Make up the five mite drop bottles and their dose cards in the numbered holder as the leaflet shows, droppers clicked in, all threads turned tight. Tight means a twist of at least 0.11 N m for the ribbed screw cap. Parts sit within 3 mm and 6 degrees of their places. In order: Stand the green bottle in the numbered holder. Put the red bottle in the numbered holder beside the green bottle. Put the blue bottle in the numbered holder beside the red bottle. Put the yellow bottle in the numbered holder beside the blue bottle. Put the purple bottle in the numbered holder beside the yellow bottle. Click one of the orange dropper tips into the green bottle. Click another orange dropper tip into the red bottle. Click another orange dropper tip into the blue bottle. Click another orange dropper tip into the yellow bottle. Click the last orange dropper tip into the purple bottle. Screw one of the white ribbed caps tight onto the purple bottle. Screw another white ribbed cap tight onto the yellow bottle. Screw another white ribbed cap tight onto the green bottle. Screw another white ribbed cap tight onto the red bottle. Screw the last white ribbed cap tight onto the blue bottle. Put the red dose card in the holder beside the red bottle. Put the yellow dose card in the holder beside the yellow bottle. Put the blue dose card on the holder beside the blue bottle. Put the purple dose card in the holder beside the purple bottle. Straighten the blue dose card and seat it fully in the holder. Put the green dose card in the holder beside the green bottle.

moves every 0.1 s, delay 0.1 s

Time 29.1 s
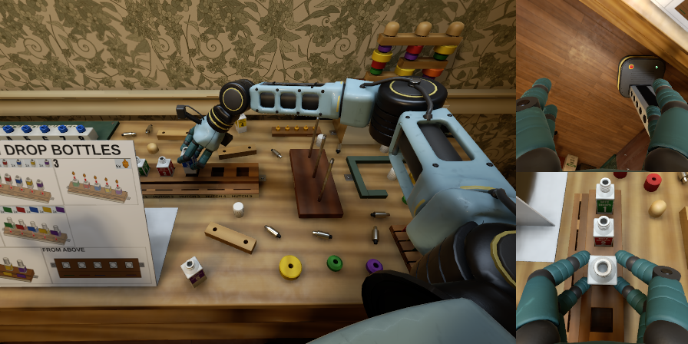C547 R457609362436577497496500600026t519480631i519522631m481521631r481478630e561556332 L379570240500600500587500550112t519566631i519434631m481434631r481566631e398525167 E470548

R501521499
R501516499
R501511499
hold
hold
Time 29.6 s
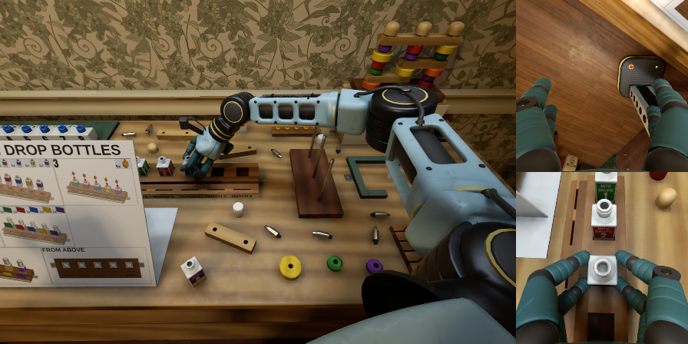C547 R457616362436577498496499600026t519480631i519522631m481521631r481478630e560558332 L379570240500600500587500550112t519566631i519434631m481434631r481566631e398525167 E470548

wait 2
Rt500508498i500487496m500487496r500511497
R501500499t500503499i500496499m500496499r500504499
Rt500499500i500501500m500501500r500499500
Rt500497500i500503500m500503500r500497500
Rt500495500i500505500m500505500r500495500
Rt500492500i500507500m500506500r500493500
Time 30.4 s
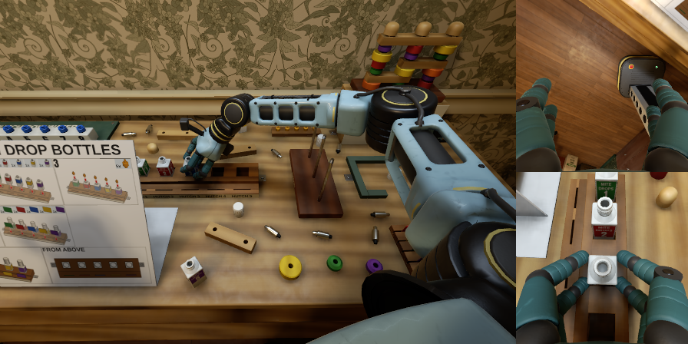C547 R457616362436577498496499600033t519476631i519526631m481524631r481475631e560559332 L379570241500600500587500550112t519566631i519434631m481434631r481566631e398525167 E470548

Rt500494500i500504500r500496500
Rt500497500
R501496500
R501482500500501500500
R503465503500504500500t500498500i500502500m500502500r500498500
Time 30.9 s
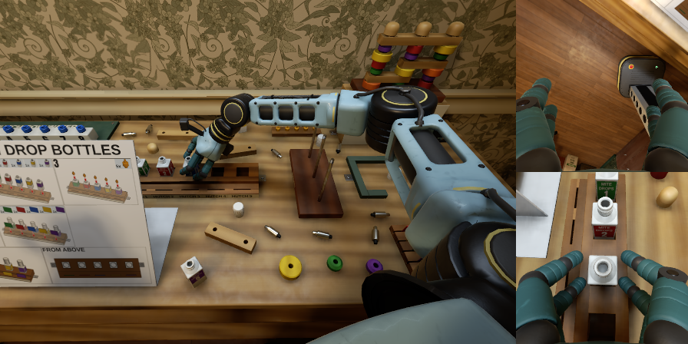C547 R457615362436577498496500600042t519471631i519529631m481529631r481471631e561558332 L379570240500600500587500550112t519566631i519434631m481434631r481566631e398525167 E470548

R511453518500516500500
R522451536500529500500e516471497
R532459555500538500500e516473496
R538470567500542501500e513479496
R542482574500543501500e505484498
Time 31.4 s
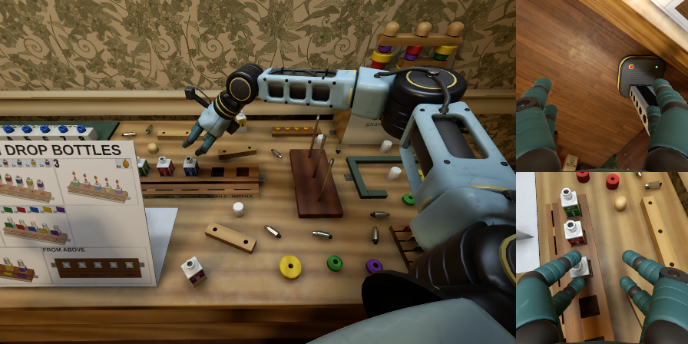C547 R465599377439577519530500595046t519469631i519531631m481531631r481470631e566549331 L379570241500600500587500550112t519566631i519434631m481434631r481566631e398525167 E470548

R543490578500543501500
R544496579501543500500
R543502578501544500500
R539510570501544500500
R532516559501542500500
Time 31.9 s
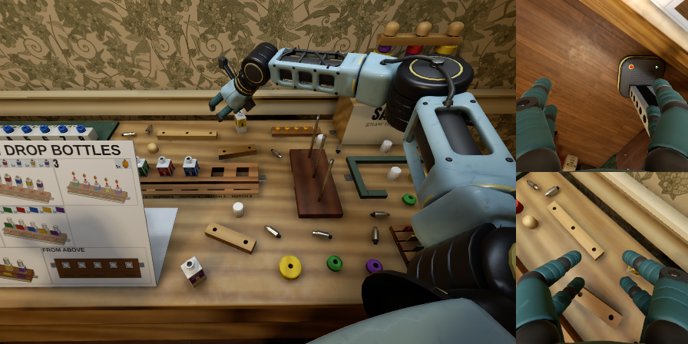C547 R481598407459577549577501564046t519469631i519531631m481531631r481470631e563547331 L379570240500600500587500550112t519566631i519434631m481434631r481566631e398525167 E470548

R521515539501531500500
hold
hold
R503501501
R502501500501501499500
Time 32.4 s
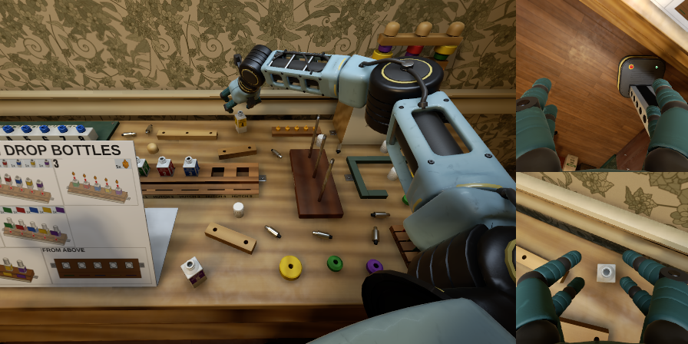C547 R487601417473577558591501541046t519469631i519531631m481531631r481470631e557548332 L379570240500600500587500550112t519566631i519434631m481434631r481566631e398525167 E470548

hold
hold
R502510502500501500500
R504521503500502500500e493507501
R504532503e490511502
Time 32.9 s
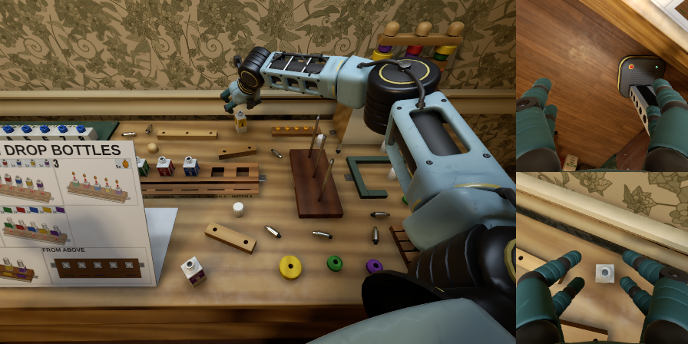C547 R487604418474577559592500540046t519469631i519531631m481531631r481470631e556549333 L379570240500600500587500550112t519566631i519434631m481434631r481566631e398525167 E470548

R503537502500502500500
R502535500
R501529499t500505500i500495500m500495500r500504500
R502520499
R502512499t500505500m500495500r500504500
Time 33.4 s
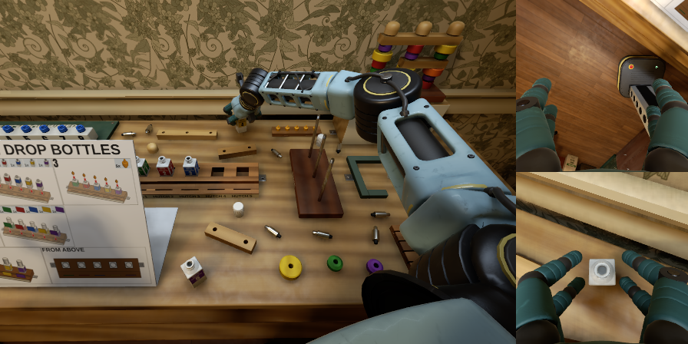C547 R488616419476577559592500538040t519472631i519528631m481528631r481472631e553553333 L379570240500600500587500550112t519566631i519434631m481434631r481566631e398525167 E470548

Rt500505500i500495500m500495500r500504500
Rt500505500i500495500m500495500r500504500
Rt500505500i500495500m500495500r500504500
R500500499t500505500i500495500m500495500r500504500
Rt500499500i500501500m500501500r500504500
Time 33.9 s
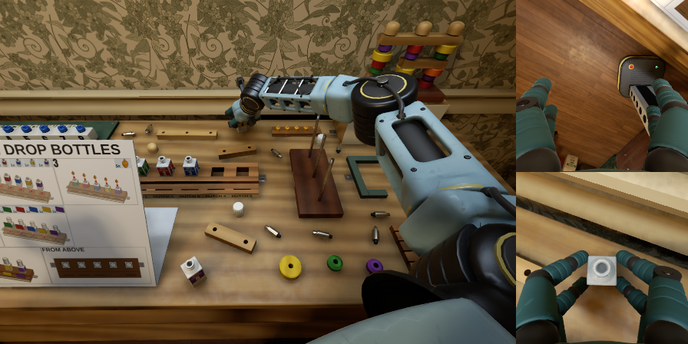C547 R488618419475577559592500538029t519478631i519523631m481523631r481476631e553554333 L379570240500600500587500550112t519566631i519434631m481434631r481566631e398525167 E470548

Rt500502499i500496499m500496499
R501500499t500507498i500489497m500489497r500509498
Rt500511496i500482494m500482494r500514495
R501491496500496500500t500511497r500515495
R499475490500490500500
R496462473500479500500
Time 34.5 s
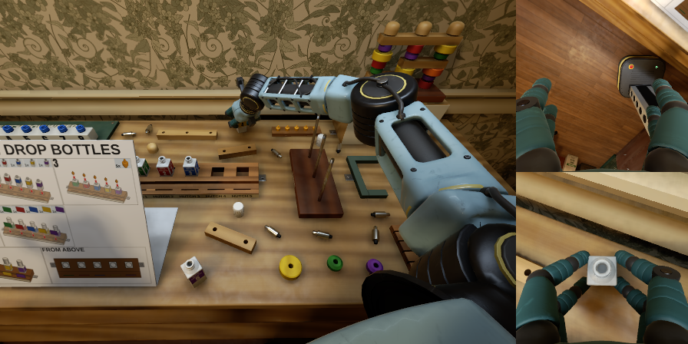C547 R488617418474577559592500540027t519479631i519522631m481521631r481478631e554553333 L379570240500600500587500550112t519566631i519434631m481434631r481566631e398525167 E470548

R491457450500466500500e547481492
R487462429500456500500e551485490
R483472415500451500500
R481482408500449500500
R479491406499448501500
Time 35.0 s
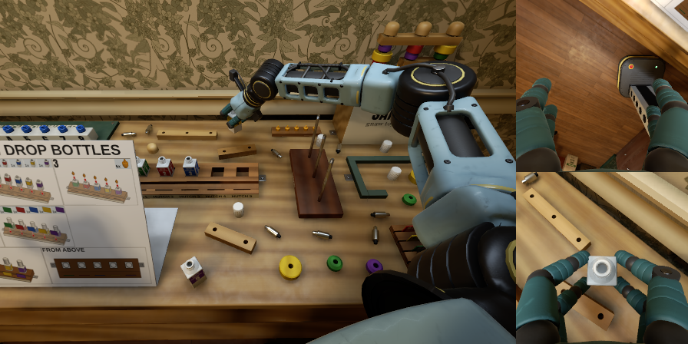C547 R483604397451577541563499577027t519479631i519522631m481521631r481478631e572549329 L379570240500600500587500550112t519566631i519434631m481434631r481566631e398525167 E470548

R480500410499448501500
R482510420499448501500
R487513438499457501500
R492511461499471501500
hold
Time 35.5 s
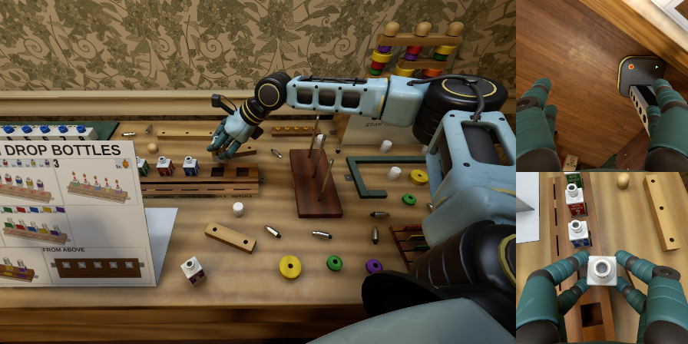C547 R475606365437577504505499600027t519479631i519522631m481521631r481478631e577553327 L379570241500600500587500550112t519566631i519434631m481434631r481566631e398525167 E470548

hold
hold
hold
hold
R500502500499500500500
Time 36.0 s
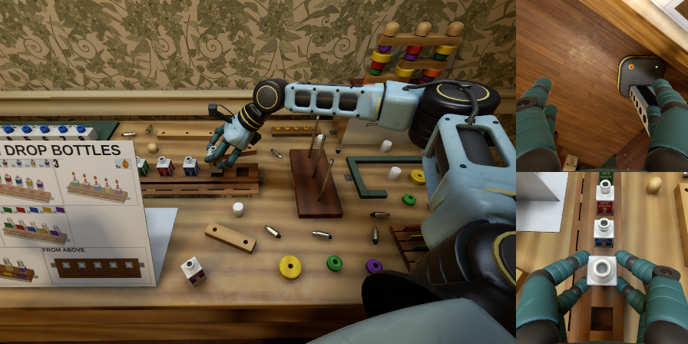C547 R474607362436577498496500600027t519479631i519522631m481521631r481478631e577554328 L379570241500600500587500550112t519566631i519434631m481434631r481566631e398525167 E470548

R500507500
R500512500e496501502
R500517499
R501520499
R501521499
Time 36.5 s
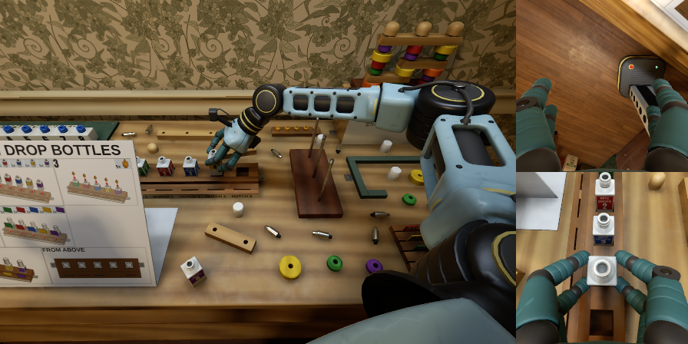C547 R474612362436577497496500600027t519479631i519522631m481521631r481478631e576555328 L379570241500600500587500550112t519566631i519434631m481434631r481566631e398525167 E470548

R501516499
R501511499
hold
R501502499
hold
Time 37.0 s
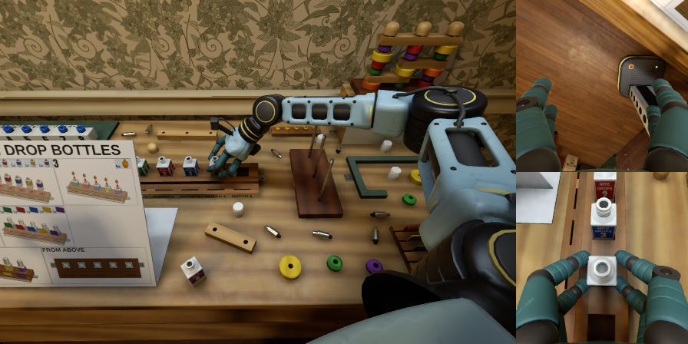C547 R474616362436577497496500600027t519479631i519522631m481521631r481478631e575557328 L379570240500600500587500550112t519566631i519434631m481434631r481566631e398525167 E470548

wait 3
R500500499
hold
hold
Rt500505499i500492498m500492498r500508498
R500499499t500499500i500500501m500501500r500501500
Rt500498500i500502500m500502500r500498500
Rt500496500i500504500m500504500r500496500
Rt500494500i500506499m500506500r500493500
R501499499t500494500i500506500m500506500
Ri500503500m500504500r500497500
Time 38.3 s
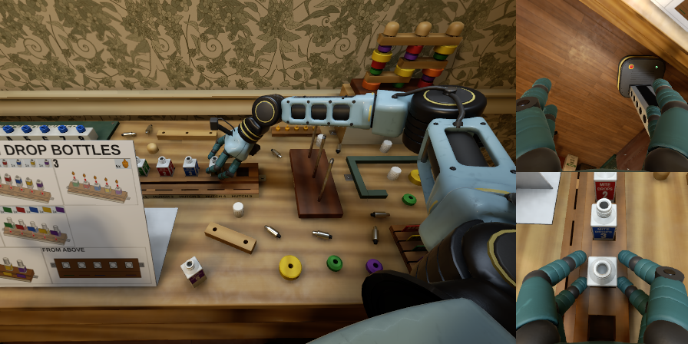C547 R474616362436577497496500600040t519473631i519528631m481528631r481472631e575556328 L379570241500600500587500550112t519566631i519434631m481434631r481566631e398525167 E470548

Rr500499500
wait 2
R501484499
R500468497500499500500t500498500i500502500m500502500r500498500
R499449486500494500500
R499441471500489500500r500498500e506479497
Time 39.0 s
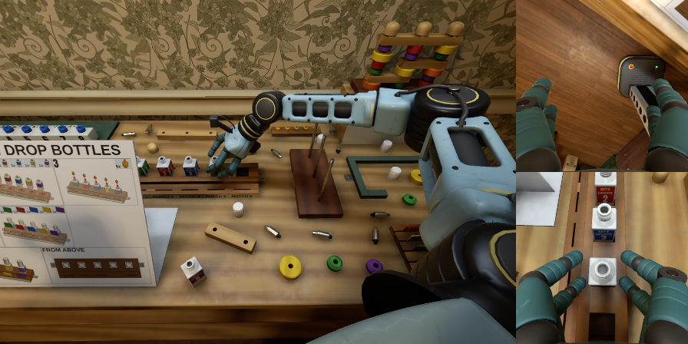C547 R474611362436577497496500600044t519470631i519530631m481530631r481471631e576554328 L379570240500600500587500550112t519566631i519434631m481434631r481566631e398525167 E470548

R498447451500484500500e509483496
R497459434500481500500e508487496
R496474422500479500500e508492496
R496486417500479500500e503495498
R496495414499479500500e499498500
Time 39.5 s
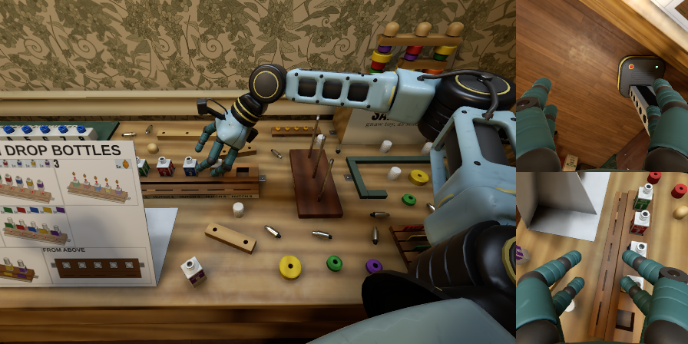C547 R472594341438577484475499597046t519469631i519531631m481531631r481469631e580549326 L379570241500600500587500550112t519566631i519434631m481434631r481566631e398526167 E470548

R496503413499479500500e495499502
R496509412499478500500e489501505
R496515415499478500500e484501507
R497521424499478500500
R498524437499480500500
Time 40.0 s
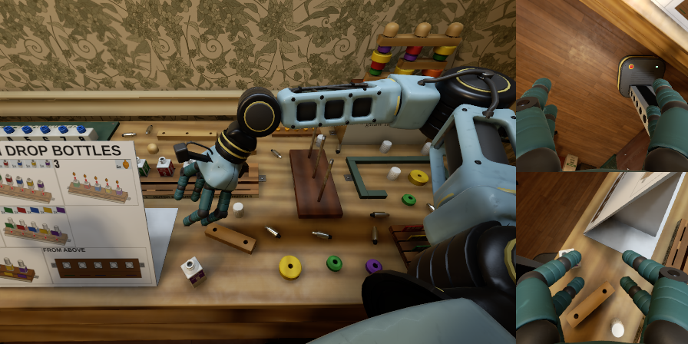C547 R470596308445577468449499586046t519469631i519531631m481531631r481469631e576549328 L379570241500600500587500550112t519566631i519434631m481434631r481566631e398526167 E470548

R499519458499485500500
R501512476
hold
hold
R501500498
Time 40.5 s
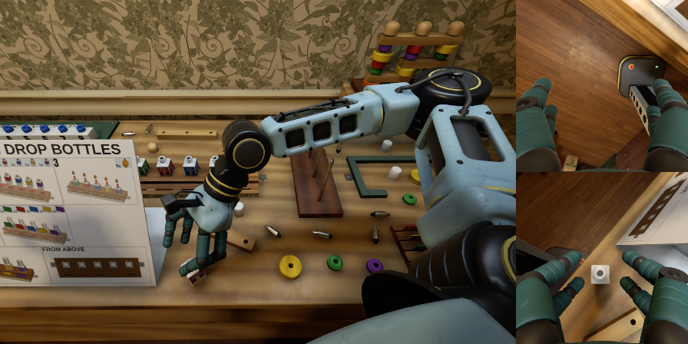C547 R470602295451577459436500577046t519469631i519531631m481531631r481469631e572550329 L379570241500600500587500550112t519566631i519434631m481434631r481566631e398525167 E470548

hold
R501501499
R502509499500501500500
R503519498500502501500
R503530498
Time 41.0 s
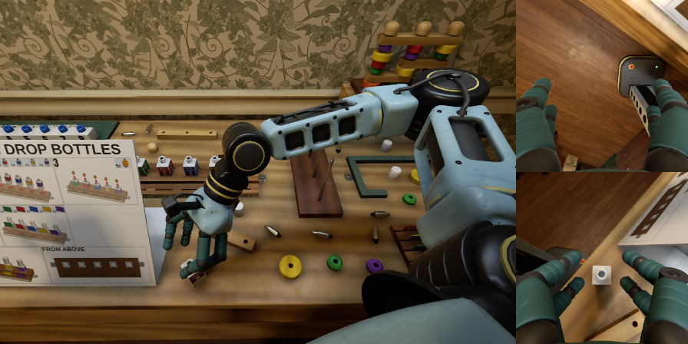C547 R470604294451577459437500577046t519469631i519531631m481531631r481469631e572551330 L379570241500600500587500550112t519566631i519434631m481434631r481566631e398525167 E470548

R502536498
R502534499
R501529499t500505500i500495500m500495500r500505500
R501519500
R501512500t500505500i500495500m500495500r500505500
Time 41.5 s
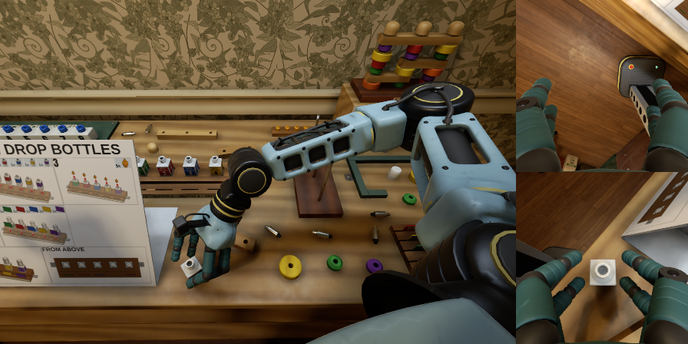C547 R470616294450576460437500578040t519472631i519528631m481528631r481472631e571556330 L379570241500600500587500550112t519566631i519434631m481434631r481566631e398525167 E470548

Rt500505500i500495500m500495500r500505500
R501503499t500505500i500495500m500495500r500505500
Rt500505500i500495500m500495500r500505500
Rt500505500i500495500m500495500r500505500
Rt500501499i500497499m500497499r500502499
Rt500505498i500491497m500491497r500508497
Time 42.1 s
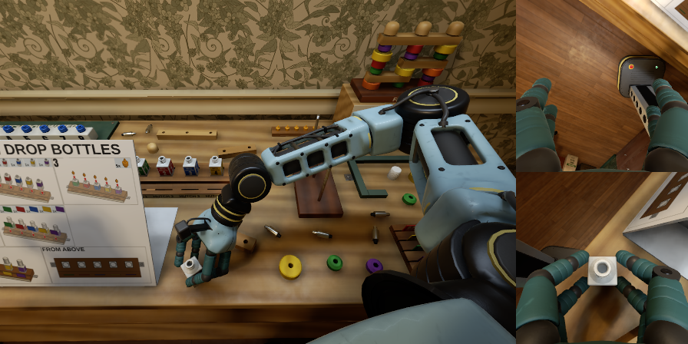C547 R470618294450576460438500578028t519478631i519523631m481523631r481478631e571557330 L379570241500600500587500550112t519566631i519434631m481434631r481566631e398525167 E470548

R501497501t500509497i500485495m500485495r500514495
R503484506500503500500t500511497i500483495m500483495r500517495
R506469515500507500500i500484495m500484495r500516495e516484496
R513461536500513500500
R520462557500518500500
R525470574500520500500
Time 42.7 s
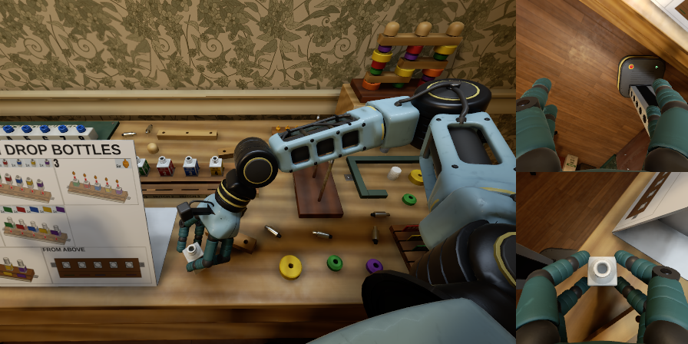C547 R473608303446577466446500584027t519479630i519522631m481522631r481479631e578553327 L379570241500600500587500550112t519566631i519434631m481434631r481566631e398525167 E470548

R528478584500521500500
R530485589500521500500
R530491591500521500500
R530497591500522500500
R530502590500522500500e507500495
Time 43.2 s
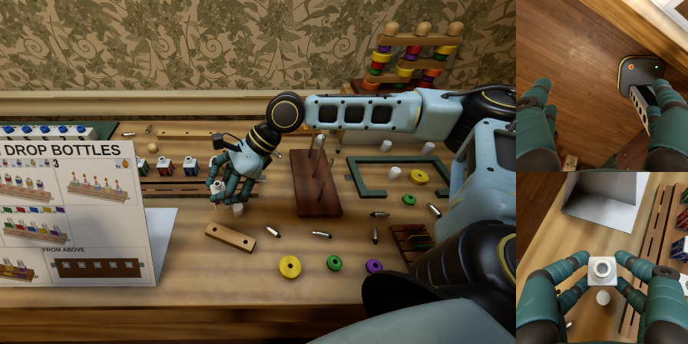C547 R483602337438576481472500596027t519479630i519522631m481522631r481479631e589553321 L379570241500600500587500550112t519566631i519434631m481434631r481566631e398525167 E470548

R528509581500523500500e503501499
R524515570501522500500e500502501
R517515547501516499500e499503501
R510509526e499502501
Re499501500
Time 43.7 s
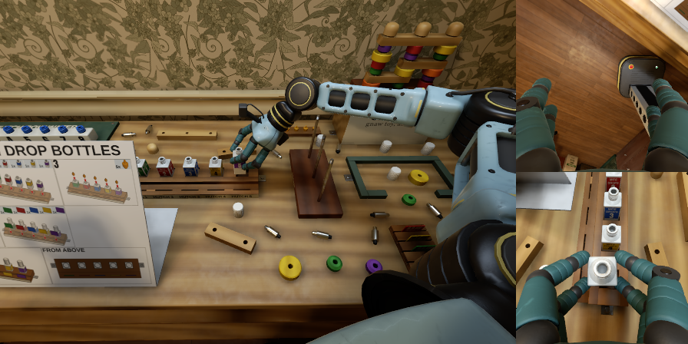C547 R491606361435576497495501600027t519479630i519522631m481522631r481479631e589554320 L379570241500600500587500550112t519566631i519434631m481434631r481566631e398525167 E470548

R502501503501502500500
hold
hold
R500504500500501500500
R500508500500502499500
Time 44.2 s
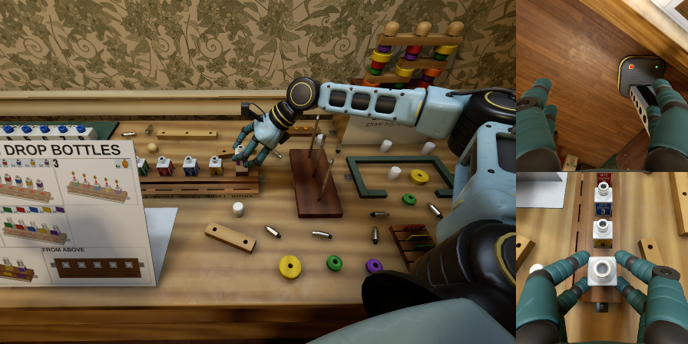C547 R492606363435576498497500600027t519479630i519522631m481522631r481479631e590554320 L379570241500600500587500550112t519566631i519434631m481434631r481566631e398525167 E470548

R500514499
R500518499
R500520499
R501520499
R501516499
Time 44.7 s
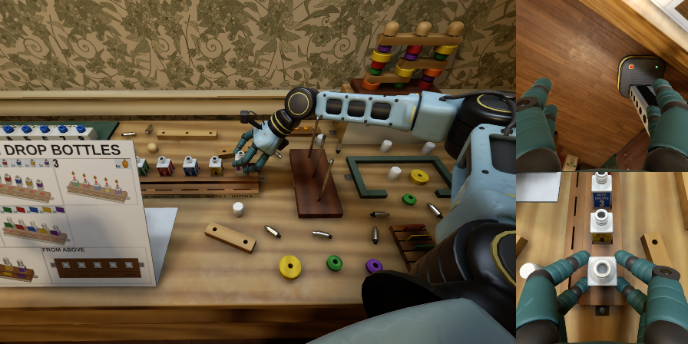C547 R491613363436577499499500600027t519479630i519522631m481522631r481479631e589555321 L379570241500600500587500550112t519566631i519434631m481434631r481566631e398525167 E470548

R501511499
hold
hold
hold
hold
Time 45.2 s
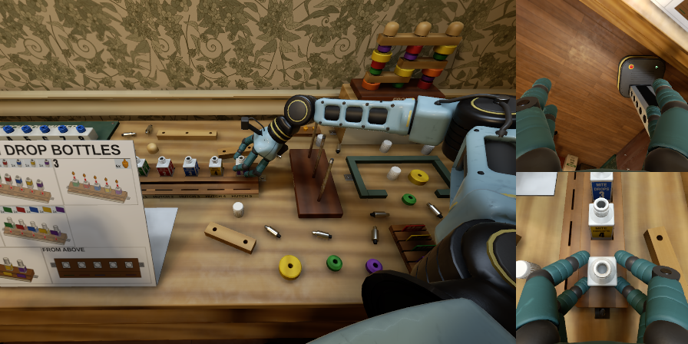C547 R491616363436577499499500600028t519478630i519522631m481522631r481478631e588556321 L379570241500600500587500550112t519566631i519434631m481434631r481566631e398525167 E470548

Rt500507498i500488496m500488496r500512496
R500500499t500502499i500496499m500496499r500504499
Rt500499500i500501500m500501500r500499500
Rt500497500i500503500m500503500r500497500
Rt500495500i500505500m500505500r500495500
Rt500494500i500506500m500506500r500494500
R501499500
Ri500502500
R501496500m500501500
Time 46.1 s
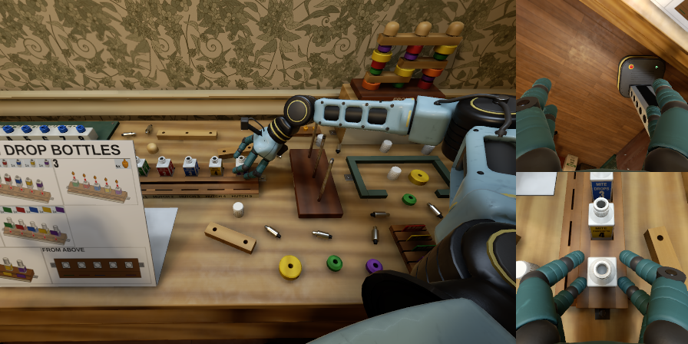C547 R491616363436577499499500600041t519472631i519529631m481529631r481472631e588556321 L379570241500600500587500550112t519566631i519434631m481434631r481566631e398525167 E470548

R501483499
R502467502500502500500t500505500i500494500m500494500r500506500
R510457518500507499500t500511500i500488500m500488500r500511500e504487497 Le499500502
R520457537499514498500t500511500i500488500m500488500r500512500e501485499
R530469557499518498500t500502501i500498500m500498500r500502500
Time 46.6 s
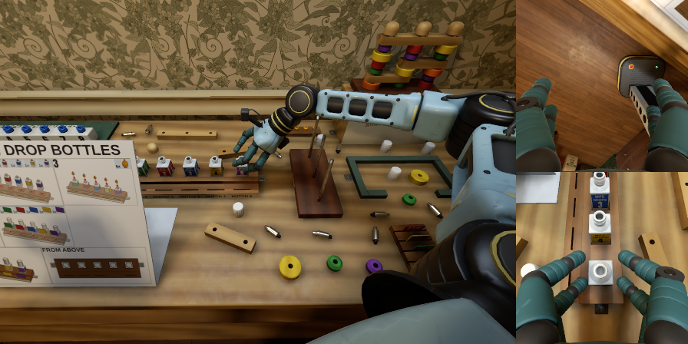C547 R493607365437577501502500600027t519478631i519522631m481522631r481477631e590553320 L379570241500600500587500550112t519566631i519434631m481434631r481566631e398525167 E470548

R535483569499520497500t500503499i500494498m500493498r500507498
R539497575500520497500t500507498i500489497m500489497r500511497
R540506577500520497500t500501500i500498500m500498500r500502500
R540513577500521497500t500504500i500495499m500495499r500505499
R539519575500521497500t500499501i500502501m500501501r500498501
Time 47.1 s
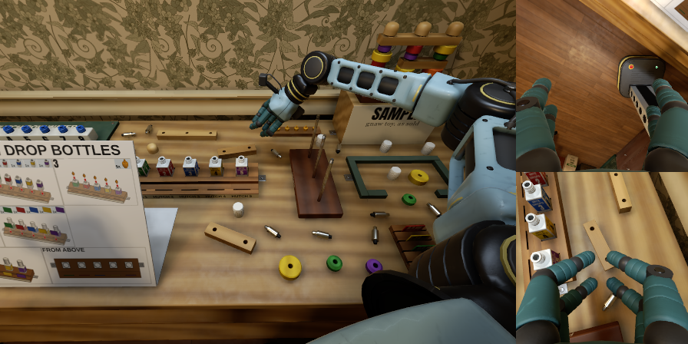C547 R506602392441579515528502596013t519484630i519513630m481513630r481486630e584552324 L379570241500600500587500550112t519566631i519434631m481434631r481566631e398525167 E470548

R535525566500521496500t500504499i500495499m500494499r500505499
R529528554500519497500t500501500i500500501m500499500r500500501
R519523536501514497500t500504499i500494498m500494498r500506498
Rt500498502i500504502m500505502r500496502
R505506507t500498501
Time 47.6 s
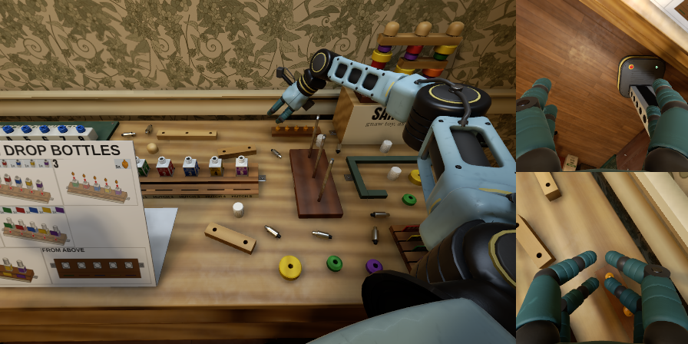C547 R518611415449582527549502587006t519488630i519510629m481509629r481490629e573556329 L379570240500600500587500550112t519566631i519434631m481434631r481566631e398525166 E470548

Ri500505502
hold
Rm500501500r500499500
R499501499
R496504500
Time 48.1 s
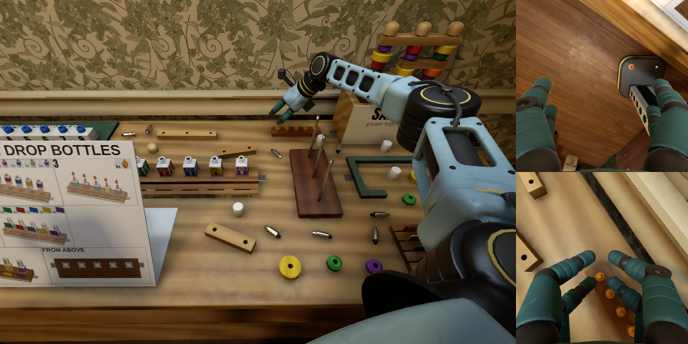C547 R519612416450582529551500586013t519485631i519515631m481515631r481485631e573557329 L379570240500600500587500550112t519566631i519434631m481434631r481566631e398525167 E470548

R493508500
R494513500e491502502
R496516499
R498514499
R500511499t500505500i500495500m500495500r500505500
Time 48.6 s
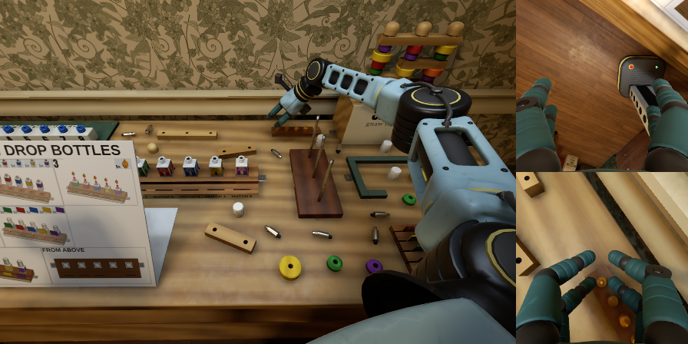C547 R517617416450582529551500586014t519485631i519515631m481515631r481485631e570558330 L379570240500600500587500550112t519566631i519434631m481434631r481566631e398525167 E470548

R501507499
Rt500505500i500495500m500495500r500505500
Rt500505500i500495500m500495500r500505500
Rt500505500i500495500m500495500r500505500
Rt500505500i500495500m500495500r500503500
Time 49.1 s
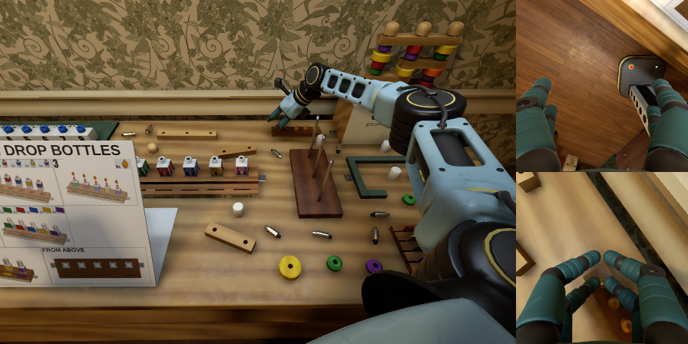C547 R517619417450582529551500586000t519493631i519508631m481509632r481491631e570558330 L379570240500600500587500550112t519566631i519434631m481434631r481566631e398525167 E470548

Rt500501499i500496498m500495498r500504498
R500500499t500502498i500494497m500493497r500507497
Rt500501498i500496497m500495497r500505497
Ri500497498
hold
R498492497
R492478494
R478466487
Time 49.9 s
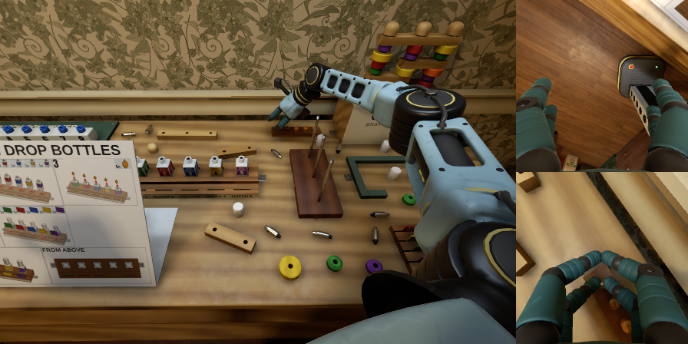C547 R517618416451582529551500586000t519493630i519506630m481508631r481491631e571558329 L379570240500600500587500550112t519566631i519434631m481434631r481566631e398525167 E470548

R458461476
R440463467
R429468460e490479503
R423473458500500500500e480478505
R421478456
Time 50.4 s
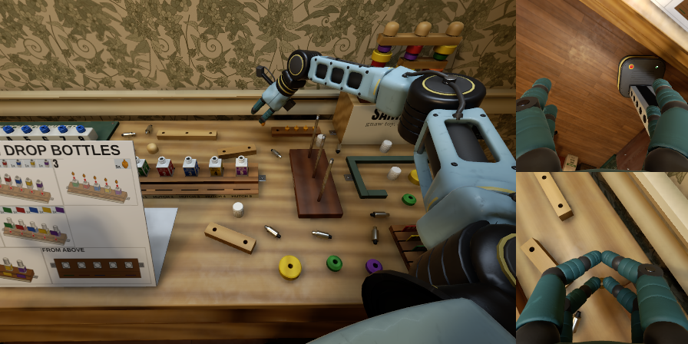C547 R498605407451582530551500586000t519493630i519506630m481508631r481491631e570550330 L379570240500600500587500550112t519566631i519434631m481434631r481566631e398525167 E470548

R421481456
R421483455
R421485455e454486505
R420487455e448485502
R420489456e443487499
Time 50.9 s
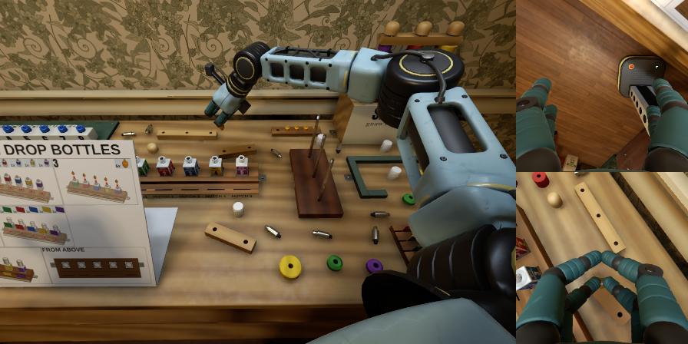C547 R467598390451582530552500586000t519493630i519506630m481508631r481491631e555543332 L379570240500600500587500550112t519566631i519434631m481434631r481566631e398525167 E470548

R420490455e437490496
R420492456e435494491
R420494455e431498486
R424499457e433502481
R431504461
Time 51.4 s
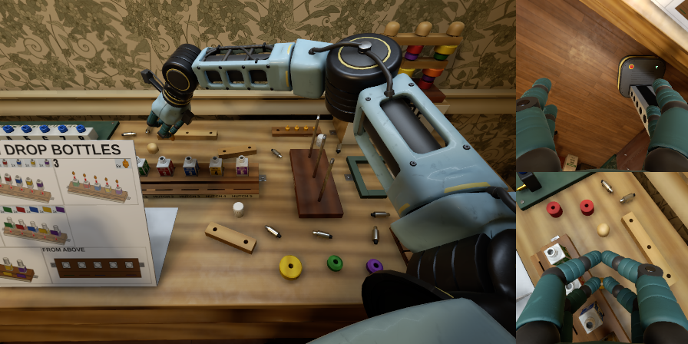C547 R435595374451582529551500586000t519493630i519506630m481508631r481491631e530540329 L379570240500600500587500550112t519566631i519434631m481434631r481566631e398525167 E470548

R448507470501499501500
R469506481
hold
hold
hold
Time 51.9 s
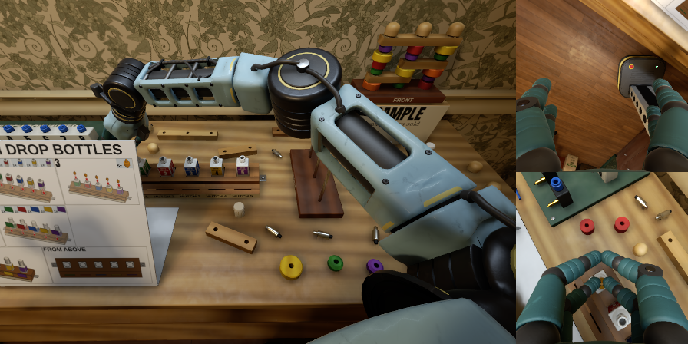C547 R419597365451582529551499586000t519493630i519506630m481508631r481491631e518543324 L379570241500600500587500550112t519566631i519434631m481434631r481566631e399525167 E470548

hold
hold
R501501498499500500500
R502503498
R502505498
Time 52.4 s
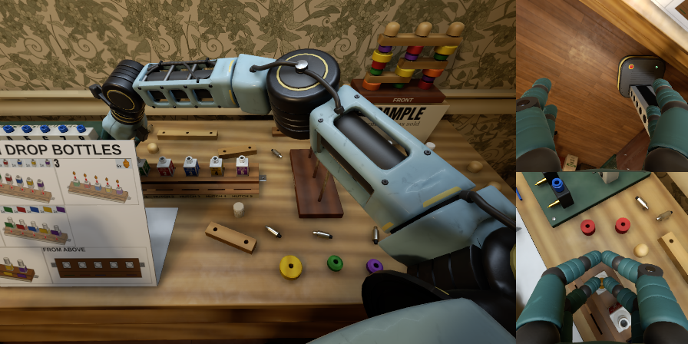C547 R418597365451582529551500586000t519493630i519506630m481508631r481491631e518543324 L379570240500600500587500550112t519566631i519434631m481434631r481566631e398525167 E470548

R502508498
R502509499500500501500
R502509499
R502509499
R502510499
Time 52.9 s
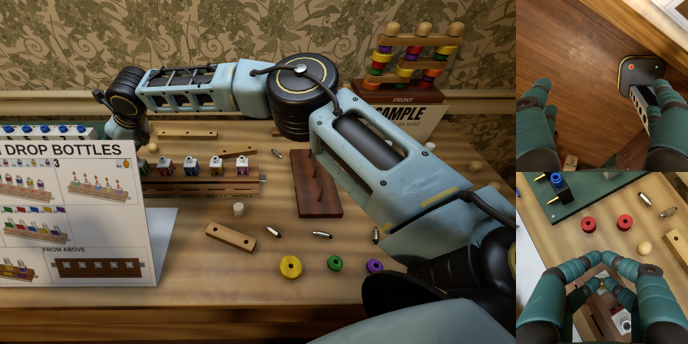C547 R418600364450582529551501586000t519493630i519506630m481508631r481491631e518545325 L379570240500600500587500550112t519566631i519434631m481434631r481566631e398525167 E470548

R501511499
R501512500
hold
hold
hold
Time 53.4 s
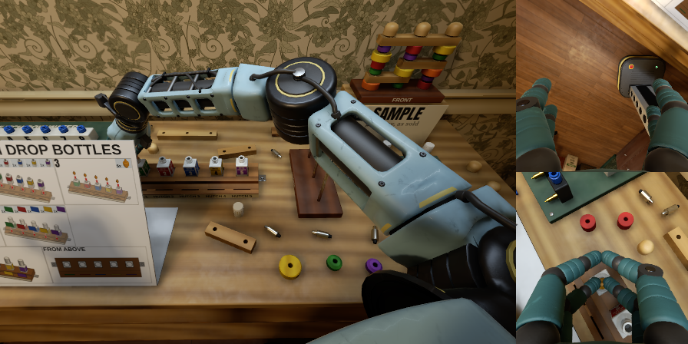C547 R418602365450582529551500586000t519493630i519506630m481508630r481491630e518546325 L379570241500600500587500550112t519566631i519434631m481434631r481566631e398526168 E470548

R501502500
R501498500
R501495500
R501492500
hold
hold
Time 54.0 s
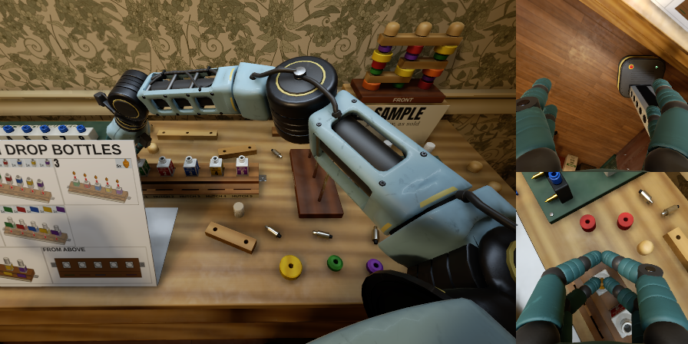C547 R418601364450582529551501586000t519493630i519506630m481508631r481491630e518545324 L379570241500600500587500550112t519566631i519434631m481434631r481566631e398525167 E470548

hold
R502498499
hold
hold
hold
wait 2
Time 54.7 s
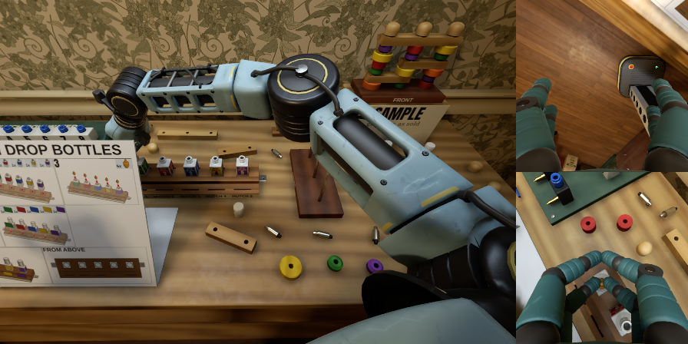C547 R418600364450582529551501586000t519493630i519506630m481508631r481491631e518545325 L379570240500600500587500550112t519566631i519434631m481434631r481566631e398525167 E470548

R502499499
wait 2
R502501499
R502503499
R502504499t500499500i500500499m500498499r500502499
R502503500t500495501i500505500m500503500r500498500
Rt500493501i500508501m500506500r500494500
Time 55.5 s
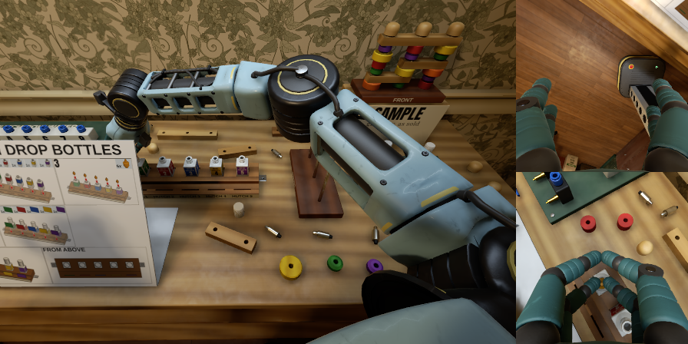C547 R418601364450582529551501586000t519491630i519507630m481509631r481490631e518545325 L379570240500600500587500550112t519566631i519434631m481434631r481566631e398525167 E470548

Ri500508501m500506500
Rt500496500
hold
hold
hold
R510489503
